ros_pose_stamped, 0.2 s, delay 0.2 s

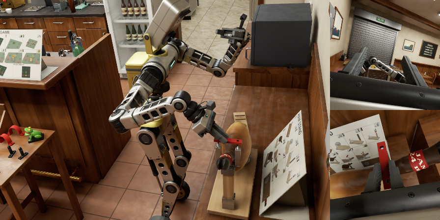R 460 -538 386, 72 0 -70, -2 -100 -2, 17. L 403 -86 620, -25 -88 40, -96 28 1, 70. Base. Camera 616 -1496 1122, -31 79 -53, 95 29 -11
right_pose: {position: {x: 0.4598, y: -0.5384, z: 0.3857}, orientation: {x: -0.921, y: 0.011, z: -0.388, w: 0.006}}
right_gripper: {position: 0.0168}
left_pose: {position: {x: 0.4034, y: -0.0863, z: 0.6203}, orientation: {x: 0.332, y: -0.438, z: 0.501, w: 0.669}}
left_gripper: {position: 0.0699}
base: {forward: 0.0000, left: 0.0000, turn_left: 0.000}

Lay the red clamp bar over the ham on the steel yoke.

right_pose: {position: {x: 0.4599, y: -0.5385, z: 0.3766}, orientation: {x: -0.921, y: 0.012, z: -0.389, w: 0.006}}
right_gripper: {position: 0.0000}
left_pose: {position: {x: 0.4035, y: -0.0863, z: 0.6201}, orientation: {x: 0.332, y: -0.438, z: 0.501, w: 0.669}}
base: {forward: 0.0002, left: -0.0001, turn_left: 0.000}
